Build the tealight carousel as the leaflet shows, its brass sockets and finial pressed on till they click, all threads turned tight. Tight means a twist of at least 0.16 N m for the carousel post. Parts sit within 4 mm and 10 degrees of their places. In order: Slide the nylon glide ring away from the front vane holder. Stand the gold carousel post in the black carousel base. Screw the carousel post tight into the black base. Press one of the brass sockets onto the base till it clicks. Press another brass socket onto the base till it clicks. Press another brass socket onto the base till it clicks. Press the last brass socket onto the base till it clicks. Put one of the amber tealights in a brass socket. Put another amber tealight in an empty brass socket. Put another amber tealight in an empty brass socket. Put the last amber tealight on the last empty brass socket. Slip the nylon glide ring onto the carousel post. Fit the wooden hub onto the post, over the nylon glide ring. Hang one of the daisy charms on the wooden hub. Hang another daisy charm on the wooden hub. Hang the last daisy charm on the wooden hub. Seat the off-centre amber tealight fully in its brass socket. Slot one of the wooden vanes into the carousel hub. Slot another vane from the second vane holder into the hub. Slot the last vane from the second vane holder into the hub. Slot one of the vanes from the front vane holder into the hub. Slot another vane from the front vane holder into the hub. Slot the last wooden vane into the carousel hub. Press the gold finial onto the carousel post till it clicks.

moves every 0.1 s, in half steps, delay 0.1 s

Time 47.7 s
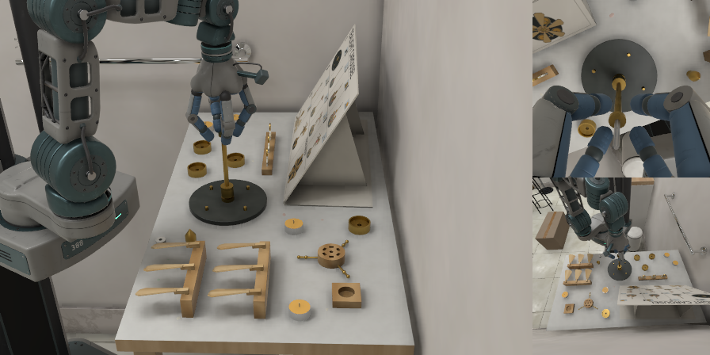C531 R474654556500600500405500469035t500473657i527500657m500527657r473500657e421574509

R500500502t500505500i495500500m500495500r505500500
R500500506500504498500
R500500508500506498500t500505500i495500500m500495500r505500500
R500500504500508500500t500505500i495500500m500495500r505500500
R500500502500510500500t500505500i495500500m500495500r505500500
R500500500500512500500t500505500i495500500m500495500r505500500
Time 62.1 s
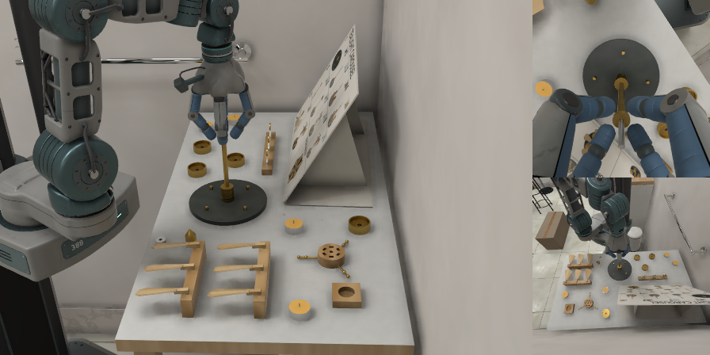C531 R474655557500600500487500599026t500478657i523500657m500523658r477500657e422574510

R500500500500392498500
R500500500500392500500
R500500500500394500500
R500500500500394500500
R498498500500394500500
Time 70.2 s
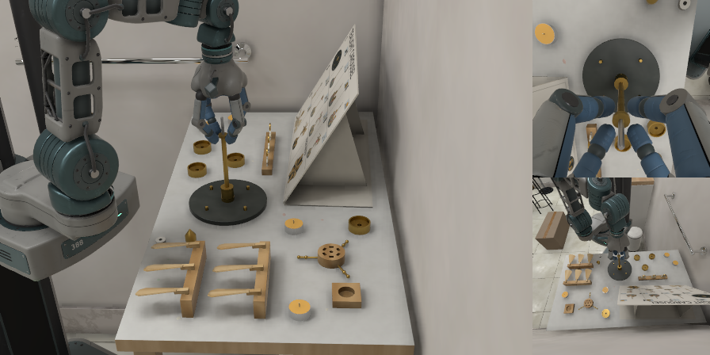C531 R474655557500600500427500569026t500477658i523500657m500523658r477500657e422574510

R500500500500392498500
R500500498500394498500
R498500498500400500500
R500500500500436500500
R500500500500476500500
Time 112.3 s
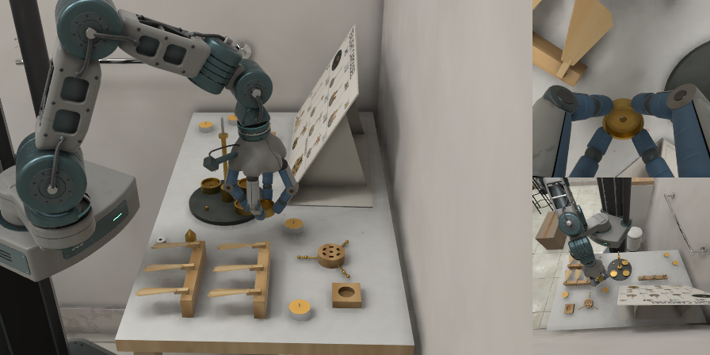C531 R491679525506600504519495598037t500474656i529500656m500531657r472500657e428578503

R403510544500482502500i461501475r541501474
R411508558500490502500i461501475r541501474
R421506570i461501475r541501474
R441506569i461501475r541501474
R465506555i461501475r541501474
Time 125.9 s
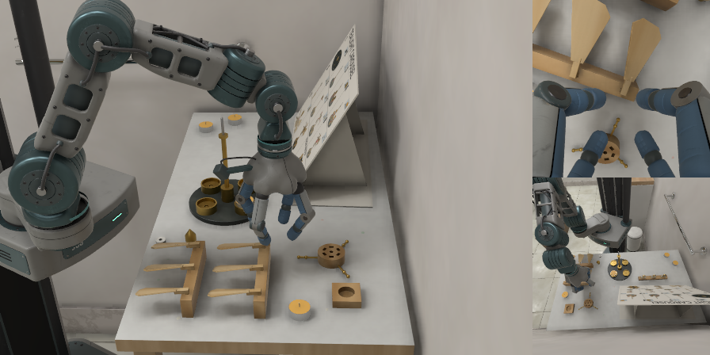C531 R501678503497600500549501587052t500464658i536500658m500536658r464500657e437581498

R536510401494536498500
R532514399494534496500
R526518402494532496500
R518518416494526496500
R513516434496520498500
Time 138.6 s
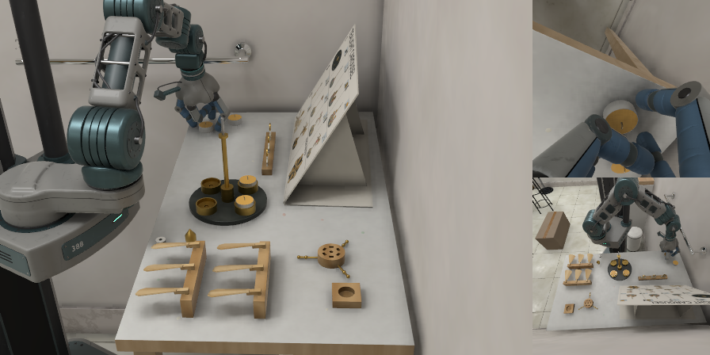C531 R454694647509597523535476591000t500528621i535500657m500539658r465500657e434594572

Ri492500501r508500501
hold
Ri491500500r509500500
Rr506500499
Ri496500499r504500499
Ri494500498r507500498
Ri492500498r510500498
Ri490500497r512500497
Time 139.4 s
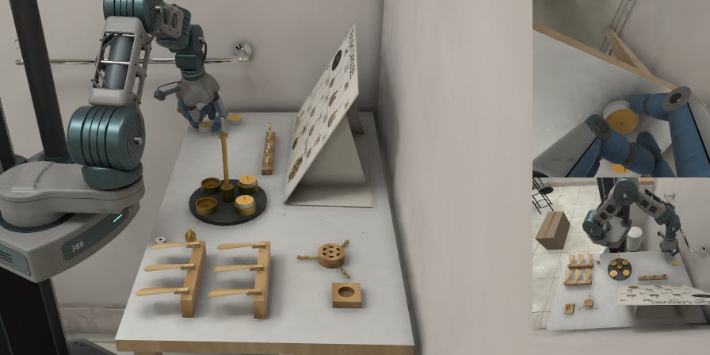C531 R454694647509597523535476591000t500528621i527500658m500539658r474500658e434594572

Ri487500496r513500496
Ri485500495r515500494
Ri484500493r514500494
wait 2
R500490492
R502482482
R505484462
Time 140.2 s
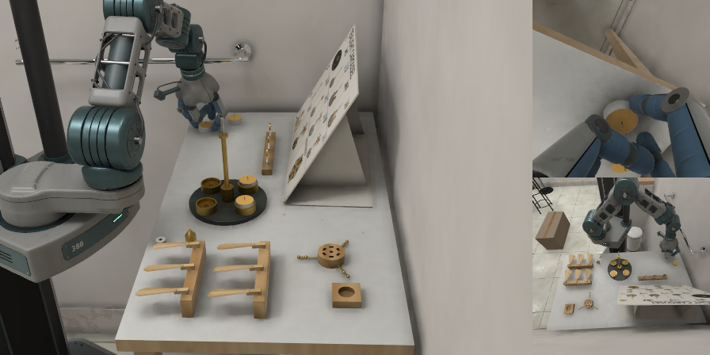C531 R454694646509597523535476591000t500528621i526500658m500539658r474500659e434593571

R507496448
R505510460
R502518480
R500516496
hold
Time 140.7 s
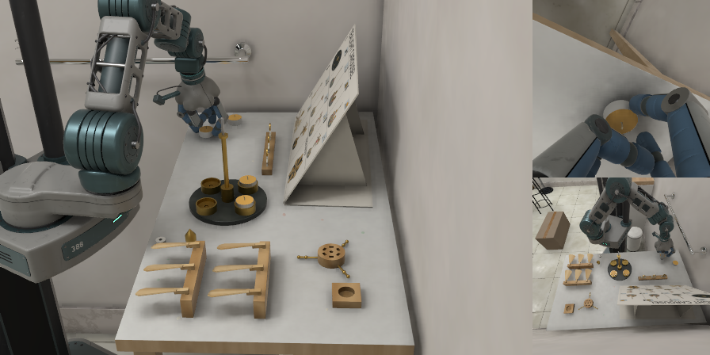C531 R455694637509597523535475591000t500528621i526500658m500539658r474500659e434591564

Ri498500499r502500498
Ri496500498r503500497
Ri494500497r504500497
Ri497500499r503500499
Ri500500501r501500501
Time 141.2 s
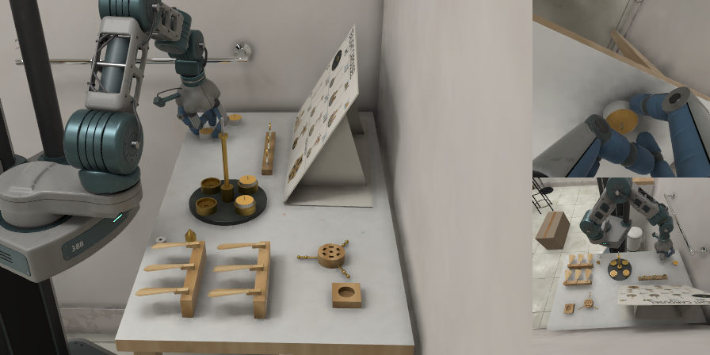C531 R455694637509597523535476591000t500528621i526500658m500539658r473500658e434591565

R500484500t500498501i503500501m500502500r499500501
R500458500t500496502i505500500m500505500r497500500
R500448500498498500500t500482513i510500499m500511500r491500499
R500458500492494500500t500457528i511500499m500512500r489500499
R500474502484488500500t500459528i505500499m500506500r494500499
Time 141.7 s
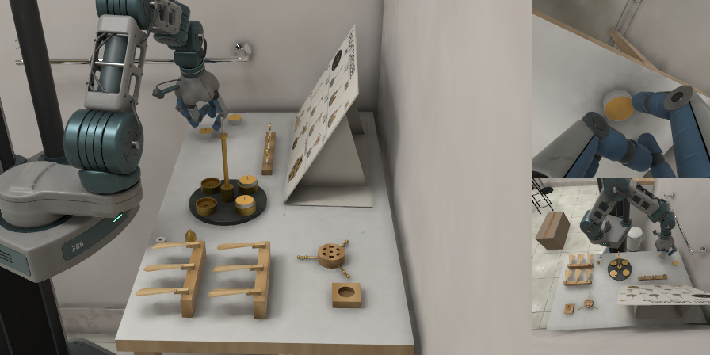C531 R456688637509597523534476591001t500523624i531500659m500543658r470500658e433588562

R500482504476482502500t500462521m500499499
R500488504476482502500t500474511m500493500
R502492504480484502500t500483506m500491500r501500500
R500496502486490502500t500490503i499500500m500490500
Rt500495501m500491500
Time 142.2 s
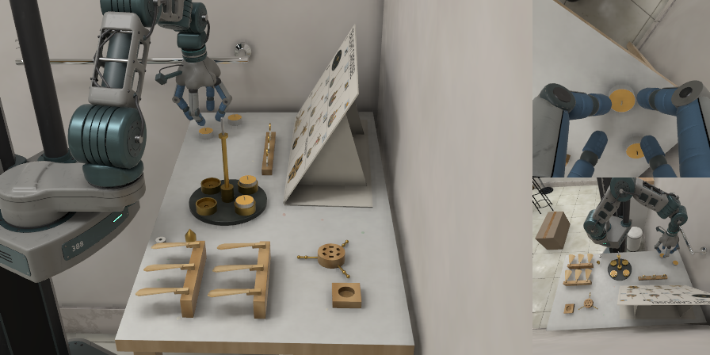C531 R456683637505600506521493597055t500470656i536500658m500544658r464500657e434590569

R500500500
hold
hold
R498528502500498500500
R496552502
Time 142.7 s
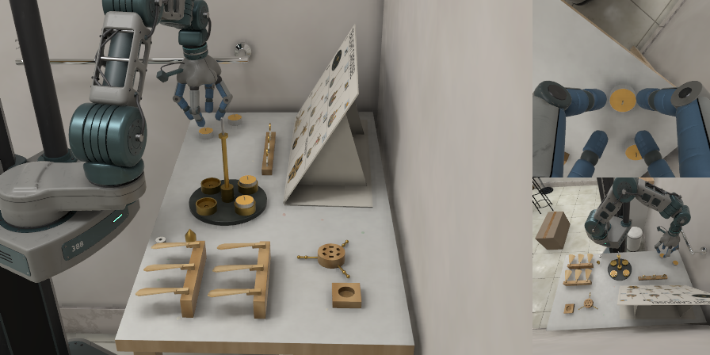C531 R456683637505600504520495598051t500465657i536500658m500536657r464500658e434590571

R498556502
R500542500
R500522500
R500508500
hold
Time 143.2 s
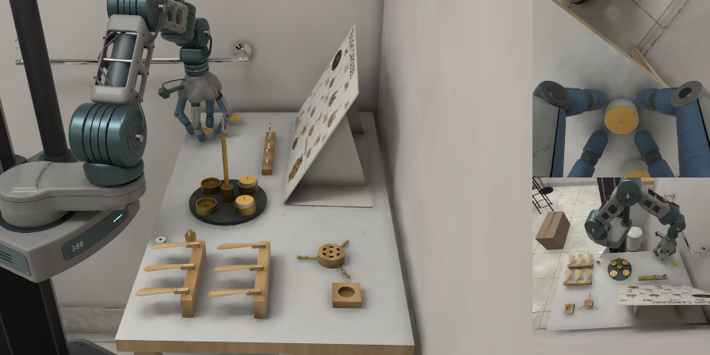C531 R455694638505600503519496598051t500465657i536500658m500535657r464500658e435594575

hold
hold
Rt500504500i495500500m500495500r505500500
hold
Rt500504500i495500500m500495500r505500500
Rt500504500i495500500m500495500r505500500
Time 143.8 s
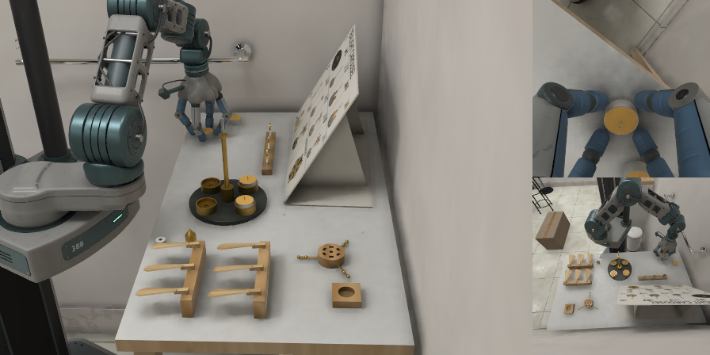C531 R455694638505600504519496598044t500468657i532500658m500532657r468500658e435594575

Rt500504500i495500500m500495500r505500500
Rt500504500i495500500m500495500r505500500
Rt500504500i495500500m500495500r505500500
Rt500499500i499500500m500499500r501500500
Rt500502499i494500498m500495498r505500498
Rt500505497i490500495m500490495r510500495
Rt500508497i487500494m500487494r513500494
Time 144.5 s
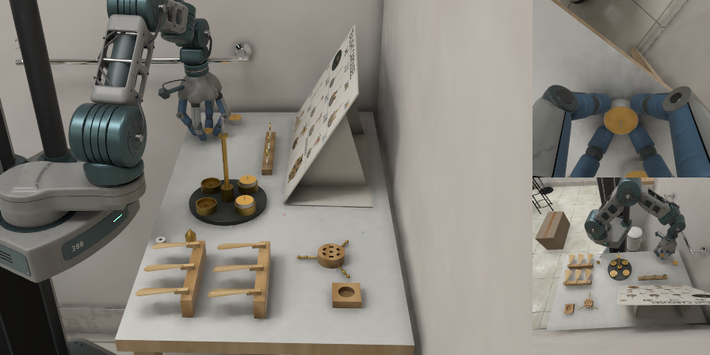C531 R455694638505600504519495598036t500472657i527500658m500527658r473500658e435594575

Rm500488495
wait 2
R500498500
hold
R500486500
R498466498
R496460484
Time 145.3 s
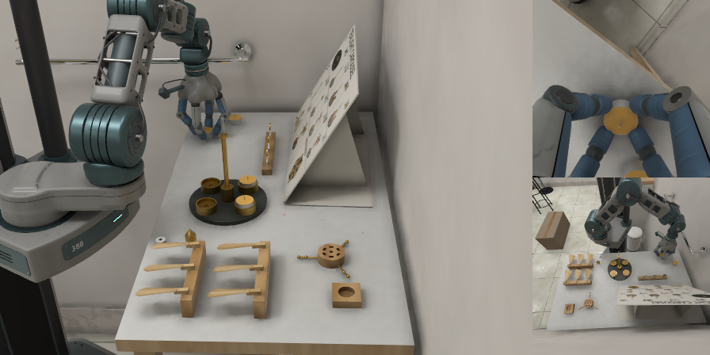C531 R455693638505600504519496598033t500473657i526500657m500525657r474500657e435594574

R495470460498498500500
R493482430498496500500
R488488404500496500500
R484490388500496500500
R482490384500494500500
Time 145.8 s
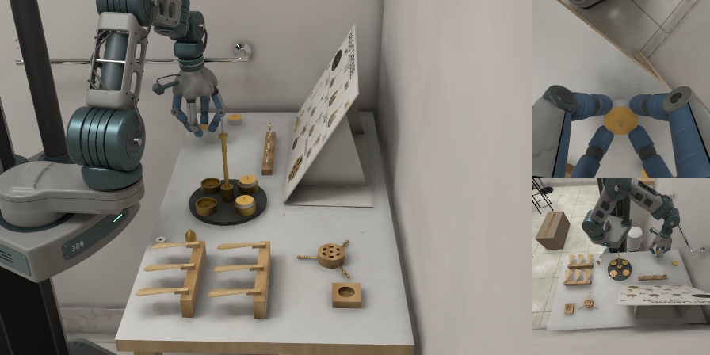C531 R454686625505600504517495598033t500473657i526500657m500525657r474500657e433587561

R482492386498494500500
R482494386498494500500
R486492386498494502500
R488492386498496502500
R492490386498496502500
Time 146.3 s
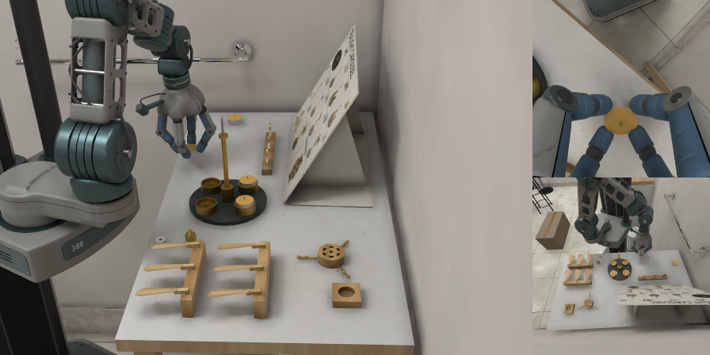C531 R449684594506600504512495599033t500473657i526500657m500525657r474500657e427578535

R496490386498494500500
R504488384498494500500
R514486386498494502500
R528484391498496502500
R542484397498496500500
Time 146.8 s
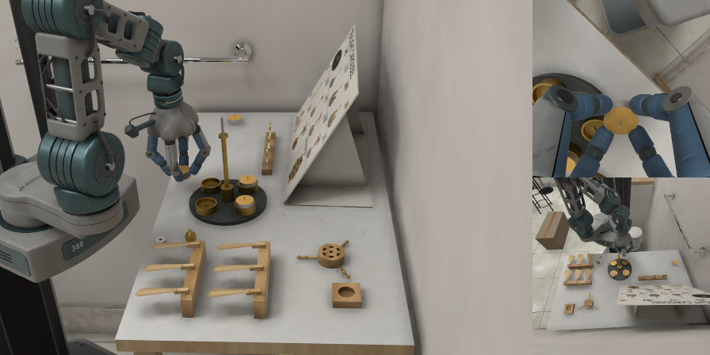C531 R450681564505600504507495600033t500473657i526500657m500525657r474500657e418574509

R550488417498496500500
R551498447
R544516479498498500500
R530536501
R516534508
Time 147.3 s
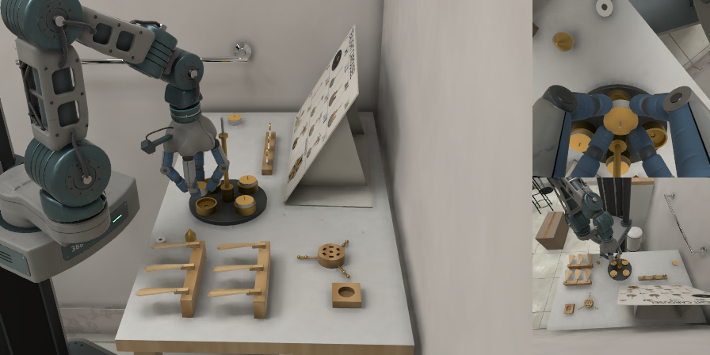C531 R461680546504600504504496600033t500473657i526500657m500525657r474500657e415574503

R506518506
hold
hold
hold
R500502502
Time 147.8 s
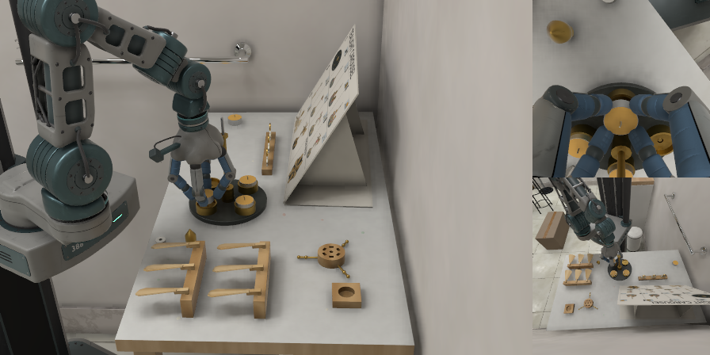C531 R463685547505600504504496600033t500473657i526500657m500525657r474500657e419575506

R500506502502502500500
R502510502
R502512500
R500512500
R500512500
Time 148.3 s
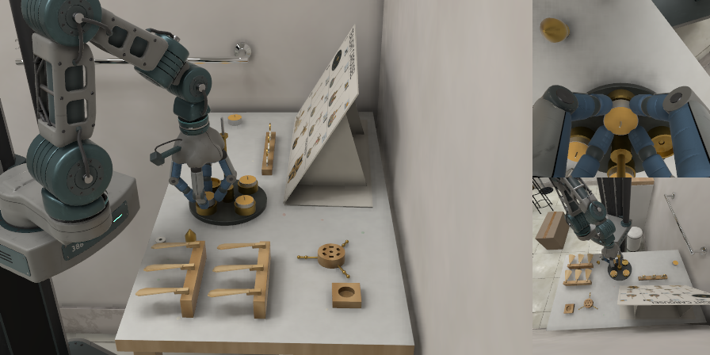C531 R463687548505600504505495600033t500473657i526500657m500525657r474500657e420575507

R500510500
R500508500i488499495r512499496
Ri488499495r512499495
Ri488499495r512499495
Ri488499495r512499495
Ri488499495r512499495
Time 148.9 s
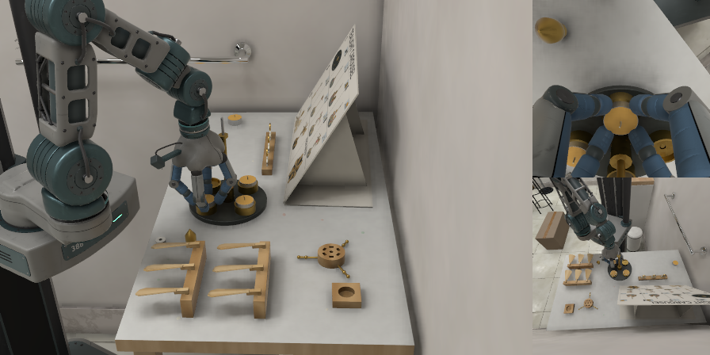C531 R463688548505600504505495600033t500473657i526500657m500525657r474500657e421575508

Rt500504499i492499497m500493497r508499497
R500500500t500501499i498500499m500498499r502500499
R500490500t500498500i502500500m500502500r498500500
R498460498t500496500i504500500m500504500r496500500
R498430498t500493500i507500500m500508500r492500500
R496412498t500493501i508500500m500508500r492500500
R498408498498500504500i506500500r494500500
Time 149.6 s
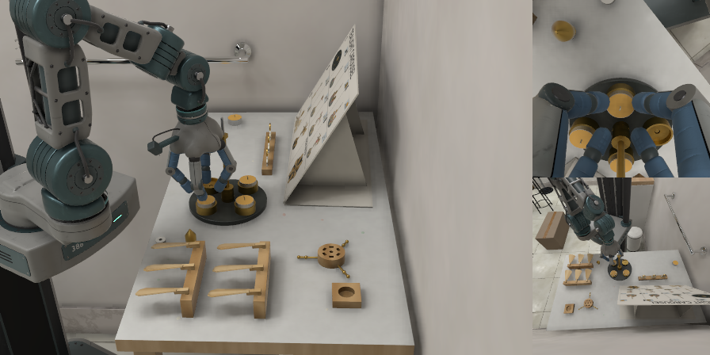C531 R463678547505600505505495600044t500468657i531500657m500531657r469500657e416574504

R498406498494500506500
R498408498492498508500
R496420500494498508500
R490436506496496506500e498494496
R470452523498488502500
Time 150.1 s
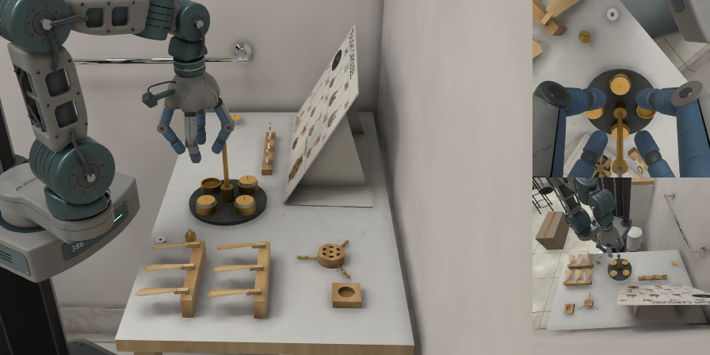C531 R462656547501600501504499600052t500464658i535500657m500535657r464500657e410574499

R451470545498478500500
R453490573500470500500
R466510593500466502500
R486528604500464502500
R504540604502462500500
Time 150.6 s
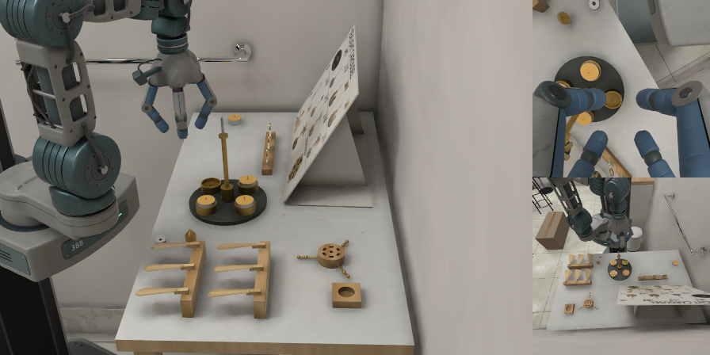C531 R452652564500600500480500598052t500464658i536500657m500535657r464500657e414574502

R520546598506462496500
R528548591512464494500
R532546583518466492500
R534544579520468490500
R537542573522468488500
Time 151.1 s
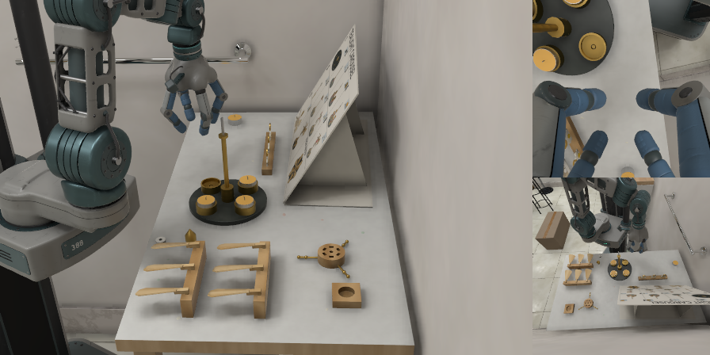C531 R458664589503600508449494586052t500464658i536500657m500535657r464500657e425575521

R537542573522468486500
R537542575520468486500
R536542583518466486500
R536544591514466486500
R534544597510464486500
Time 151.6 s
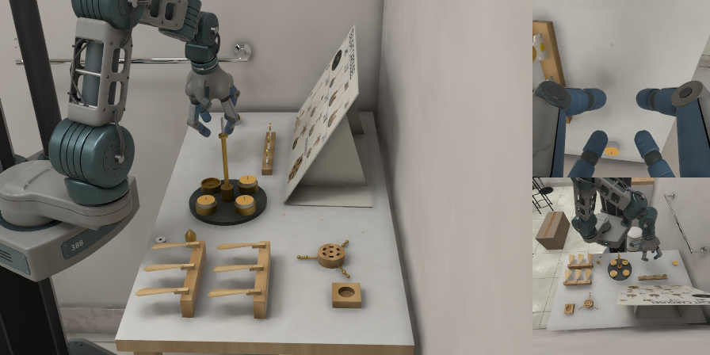C531 R467675610508596525425489565052t500464658i536500657m500535657r464500657e432579534

R528540601508464484500
R520536604508466484500
R508530608508468484500
R500524604508470486500
R496516588506474488500
